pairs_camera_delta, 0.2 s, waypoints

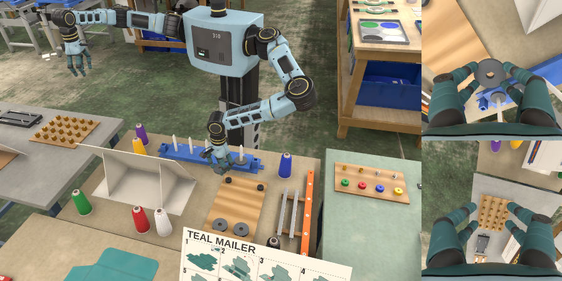R -565 -313 1309, 7 77 64, -7 64 -76, 49, tips 19 -33 131, 19 33 131, -19 33 131, -19 -33 131. L 38 107 1211, 7 77 63, -64 -45 62, 38, tips 19 25 131, 19 -30 131, -19 -30 131, -19 24 131. Base. Camera 968, -7 -77 -64

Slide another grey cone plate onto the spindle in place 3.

R: position x=+1 y=+0 z=+0 rotation rx=+0.1 ry=-0.2 rz=-0.4 grip=+1 thumb thumb_x=+0 thumb_y=+0 thumb_z=+0 index index_x=+0 index_y=+0 index_z=+0 middle middle_x=+0 middle_y=+0 middle_z=+0 ring ring_x=+0 ring_y=+0 ring_z=+0 | L: position x=-21 y=-53 z=+34 rotation rx=+1.2 ry=+8.0 rz=+6.7 grip=-15 thumb thumb_x=+0 thumb_y=-10 thumb_z=-3 index index_x=+0 index_y=+19 index_z=-5 middle middle_x=+0 middle_y=+19 middle_z=-5 ring ring_x=+0 ring_y=-18 ring_z=-6 | base forward=+1 left=+0 turn_left=+0.1
